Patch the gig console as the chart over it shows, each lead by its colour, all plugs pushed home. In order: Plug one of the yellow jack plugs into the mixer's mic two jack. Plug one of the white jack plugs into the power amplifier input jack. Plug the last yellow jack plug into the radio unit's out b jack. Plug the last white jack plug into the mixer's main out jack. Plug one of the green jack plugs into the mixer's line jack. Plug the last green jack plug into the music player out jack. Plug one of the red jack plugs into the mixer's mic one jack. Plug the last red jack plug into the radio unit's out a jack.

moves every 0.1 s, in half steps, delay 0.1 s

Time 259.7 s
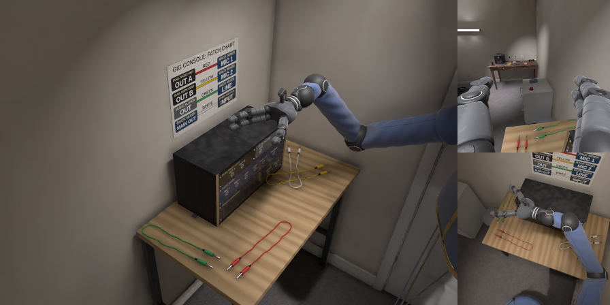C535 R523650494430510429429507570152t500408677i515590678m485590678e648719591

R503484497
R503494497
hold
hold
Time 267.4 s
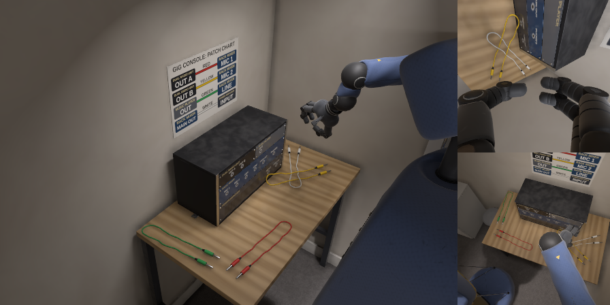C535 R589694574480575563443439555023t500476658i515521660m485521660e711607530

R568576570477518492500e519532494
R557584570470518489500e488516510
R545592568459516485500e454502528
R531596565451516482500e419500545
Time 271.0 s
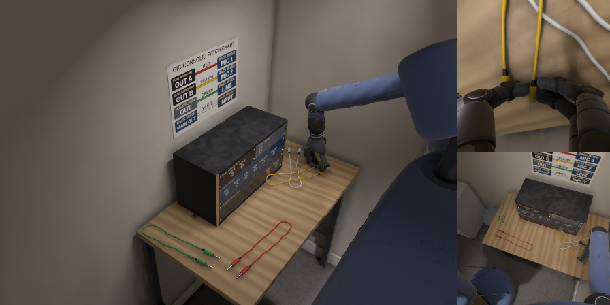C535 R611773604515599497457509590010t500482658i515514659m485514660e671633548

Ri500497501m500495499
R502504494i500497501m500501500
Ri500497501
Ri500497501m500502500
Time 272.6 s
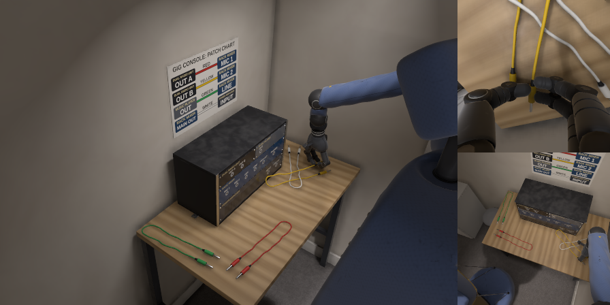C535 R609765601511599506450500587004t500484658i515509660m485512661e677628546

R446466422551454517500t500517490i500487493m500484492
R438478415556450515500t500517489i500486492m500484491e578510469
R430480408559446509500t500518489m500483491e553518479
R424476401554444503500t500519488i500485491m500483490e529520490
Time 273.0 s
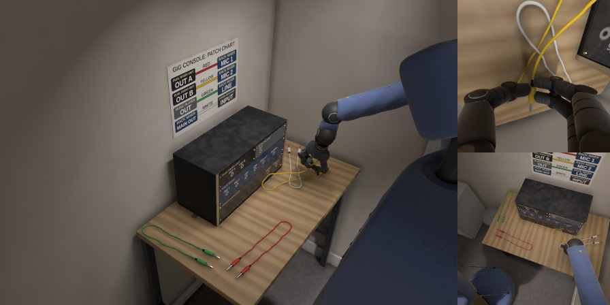C535 R597758586492590543427466559004t500484659i515509660m485511661e696626540

R421476396547444494500m500482490e503522499
R419476395536446488500e476512513
R420478400526448482500e467520513
R418476404519448477500e472542513
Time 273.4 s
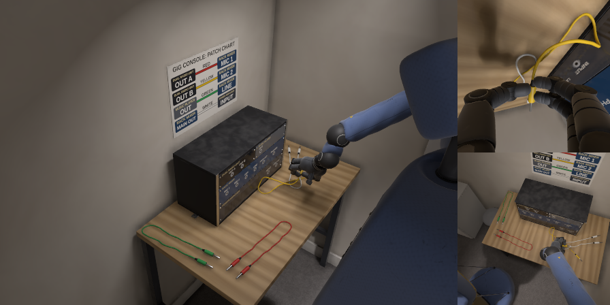C535 R580753566476575562410459515004t500484659i515508660m485511661e695628540

R417474401512448474500e457536518
R416472399505448470500e416504526
R413468400498448465500e378466536
R411470401491446460500e360446533
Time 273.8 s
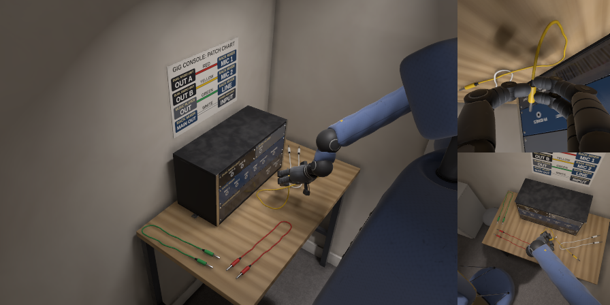C535 R563748546468576557405477477004t500484659i515508660m485511661e683632545

R412470403484446458500e357436524
R415470407476446455500e367434513
R416468411466446453500e371434503
R415472424463448456500
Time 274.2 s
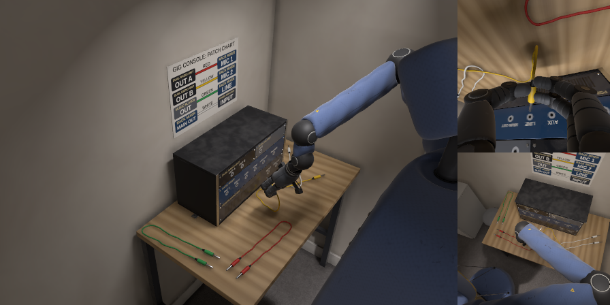C535 R546743526474590535418499442003t500484659i515508660m485511661e653620550

R415478443463454463500
R424488468471466474500
R441498499483482487500
R463504514493494495500
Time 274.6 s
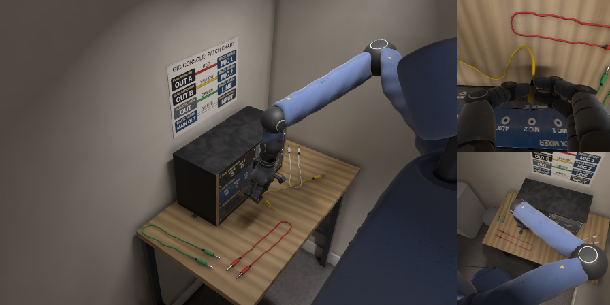C535 R530740516489599509439501421003t500484659i515509660m485511661e631613549

hold
Rt500517490i500487493m500484491
R499496497t500515491i500488494m500486492
hold
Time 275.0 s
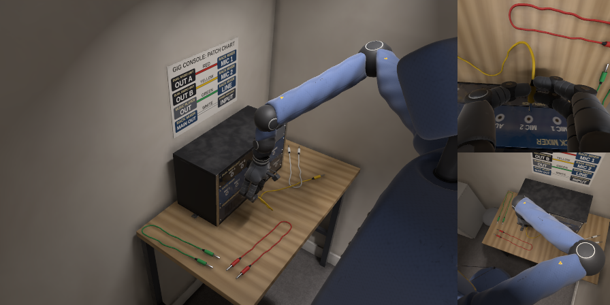C535 R527741518490599507440500420003t500484659i515508660m485511661e627613549

hold
hold
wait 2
R497496501499500497500
R495494507498500495500
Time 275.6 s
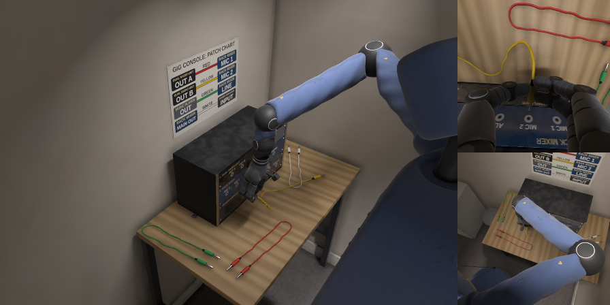C535 R527741518490599507440500420003t500484659i515508660m485511661e626613549

R493494508496498494500
R492496505496498494500
R492496505
R492496505
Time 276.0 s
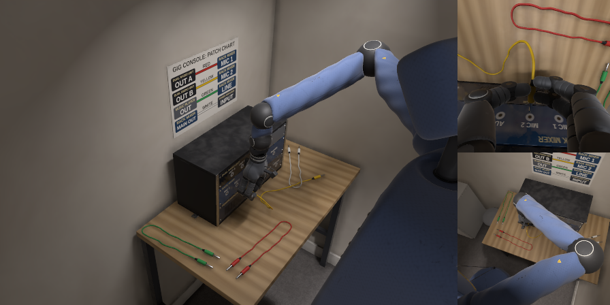C535 R526740520494600504440500420003t500484659i515508660m485511661e624613548

R492496505
R492498505
R490498505
R490498505
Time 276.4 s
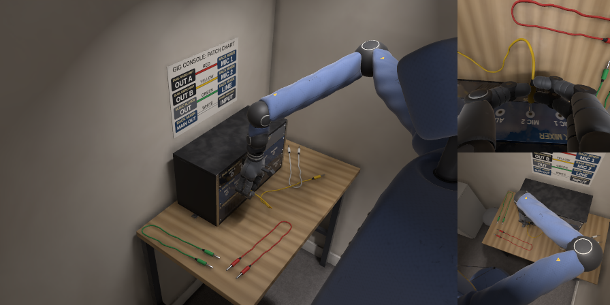C535 R524740522494600504440500420003t500484659i515508660m485511661e623613548

R490496503
R492496504
R492496505
R490498505
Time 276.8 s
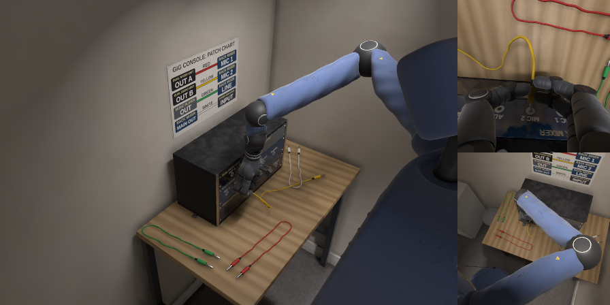C535 R522740523494600504440500420003t500484659i515508660m485511661e622613548

R490498505501500503500t500517490i500487492m500484491
R490498505t500519488i500486491m500483490
R490496505503500503500t500521487i500484490m500482489
R489496507503500503500
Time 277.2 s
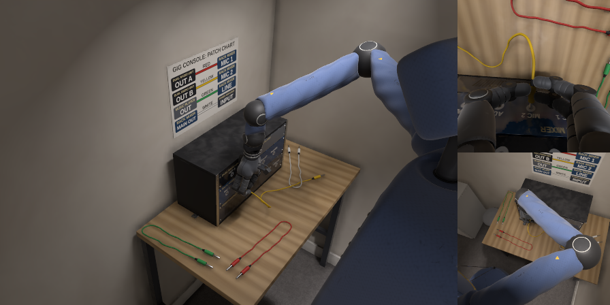C535 R520740524493600505440500420003t500484659i515508661m485511662e621614548

R489498507
R487496506501500503500
R484496509
R481496512
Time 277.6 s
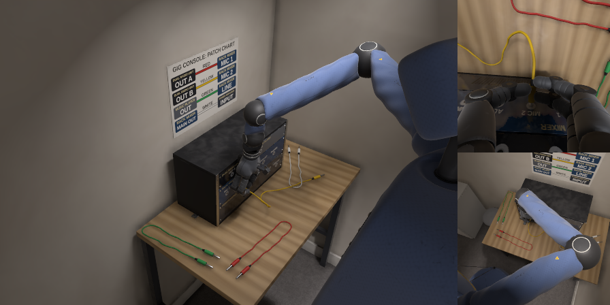C535 R519740525492600505441500420003t500484660i515508661m485511662e621614548

R480496514
R480498514
R481496510
R484496509
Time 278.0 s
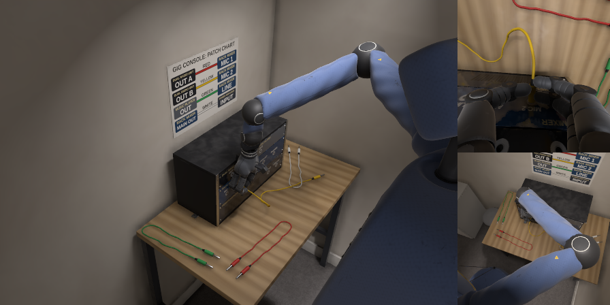C535 R517740527492599506441499420003t500484659i515508661m485511662e620614548

R485496507
hold
hold
R490496505t500518488i500486491m500483489
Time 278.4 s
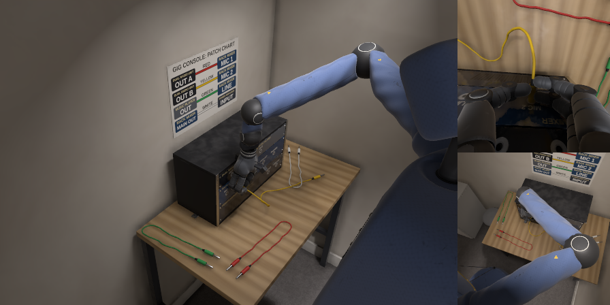C535 R517740527492600505441500420003t500484660i515508661m485511662e619615548

R493496502t500508494i500497495m500494494
R496494500502500501500t500496499i500509498m500507497
R496494499t500492501i500514500m500511498
Rt500490501i500514501m500512499
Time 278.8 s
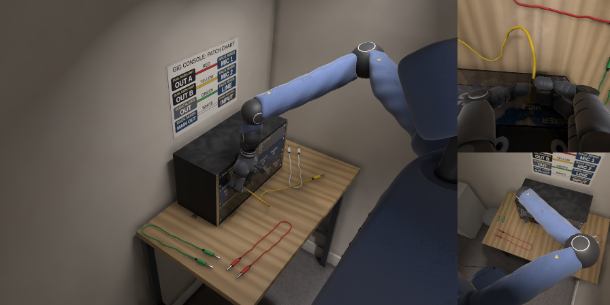C535 R516740527491599506440500420011t500481658i515515659m485515659e619614548

Rt500493500i500509501m500508501
Rt500498499i500503500
Rm500500501
Rt500501500
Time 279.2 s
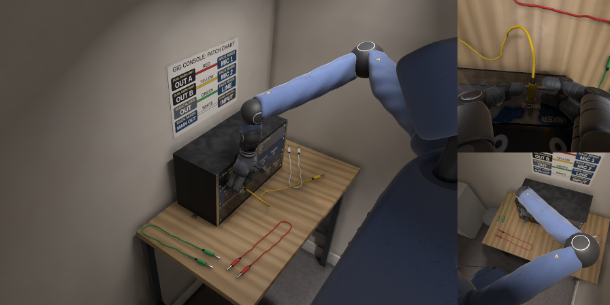C535 R516740527491599506441500420026t500475659i515523660m485523660e620614548

hold
R505486493
R513464488
R532442488507504505500
R559430496515508510500e574462502
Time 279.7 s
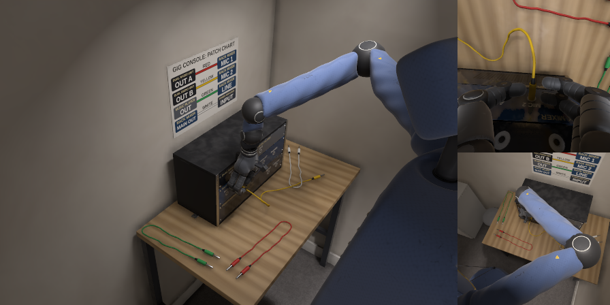C535 R518737526491599506440500420025t500476659i515523660m485523660e621612548

R588440516527516519500e610466502
R608464536537522527500e632492502
R617490554542526530500e647520501
R612502567540526530500e646540497
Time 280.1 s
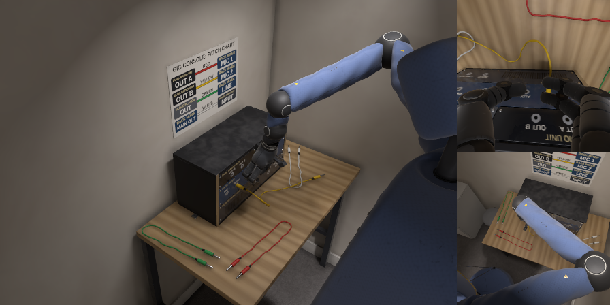C535 R537725531478593529430506429025t500476659i515523660m485523660e650607548

R601506580535524528500e643546489
R593506590528522521500e641548482
R586506596523520517500e637550476
R580506602519520513500e628548471
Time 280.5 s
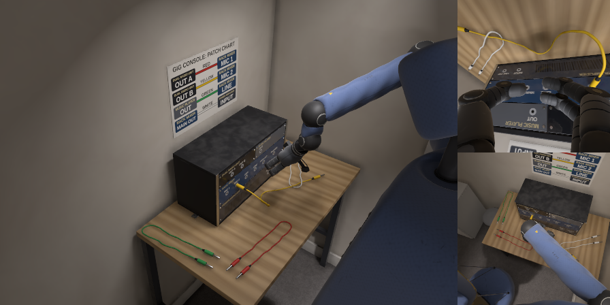C535 R555726547470581551419507441025t500476659i515523660m485523660e671614546

R575506609515520510500e620546463
R570506611512518509500e607538465
R567506612509516505500e592530466
R564504615507516505500e576522468
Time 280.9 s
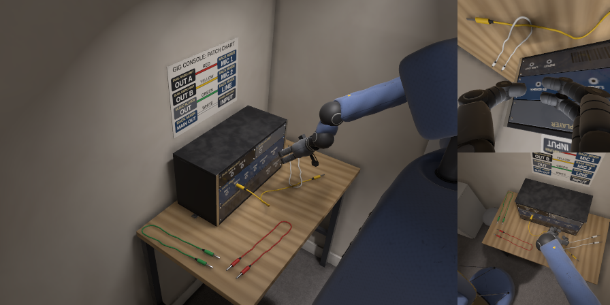C535 R571728570472572563411506454025t500476659i515523660m485523660e694621540

R559506616505516504500e558520475
R556506619503518503500e539516482
R552510619499518502500e518510492
R547514622495520502500e499510502
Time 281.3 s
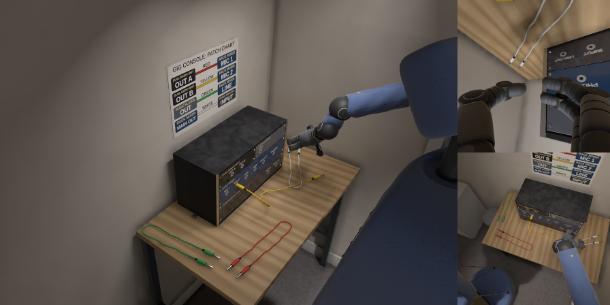C535 R583729594478570568406504465025t500476659i515523660m485523660e705624535

R533520623485522501500e466502517
R518528624470526500500e422492537
R498534608459528495500e388500548
R477536575454526492500e366510551
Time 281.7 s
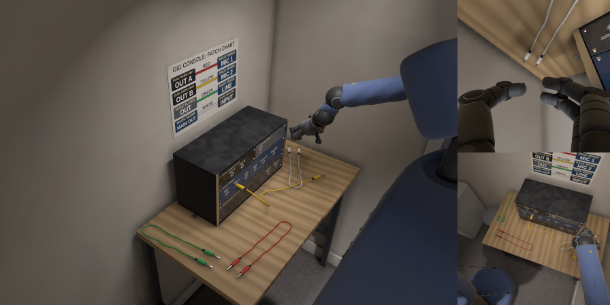C535 R591735620488577562402501480025t500476659i515523660m485523660e699624538

R463536548452524491500
R461534537454522492500
R464536527459520491500
R468536522466518489500
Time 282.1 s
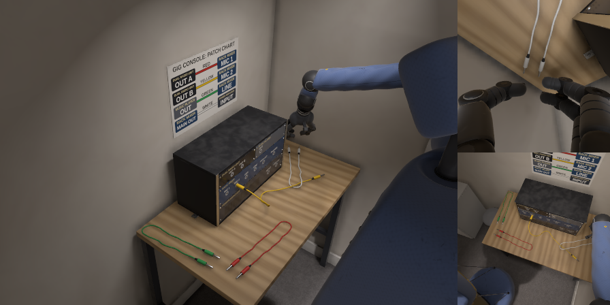C535 R585745634502595530400503498025t500476659i515523660m485523660e664627549

R472538517472514490500
R479540511481510493500
R490540503491506497500
R499524497
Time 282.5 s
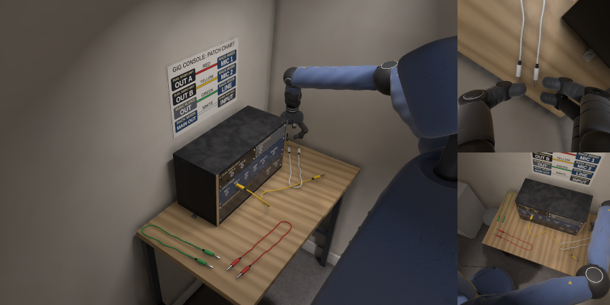C535 R581753637509599513401508506025t500476659i515523660m485523660e644632551

hold
hold
hold
R499508497
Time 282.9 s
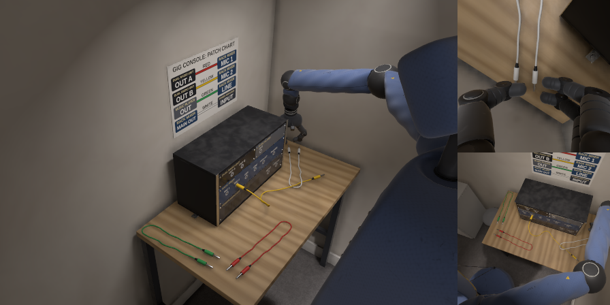C535 R580756637510599511401509507025t500476659i515523660m485523660e642635551

R500524496
R500540494
R500548494502498501500e484530498
R500546494
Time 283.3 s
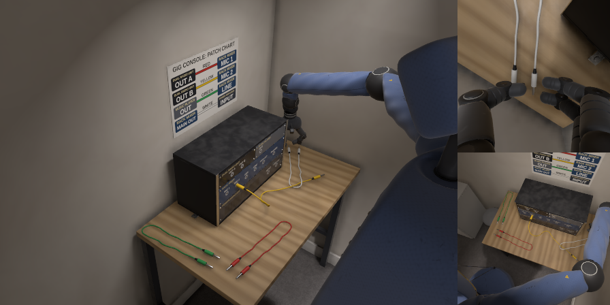C535 R580763637510599511401509507025t500476659i515523660m485523660e640639551

R502538494
R501526498
R499518497t500504500i500496501m500495500
R499512497t500505500
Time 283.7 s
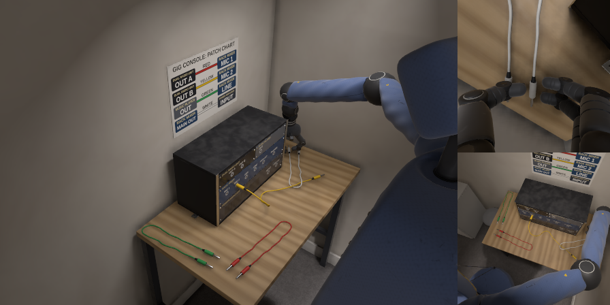C535 R580771637509599512401509506024t500476659i515523660m485522660e639643550

R501508496i500495500m500494500
R501506496t500503500i500494500m500494500
R501506496t500503500i500495500m500494500
Rt500499500i500496501m500494500
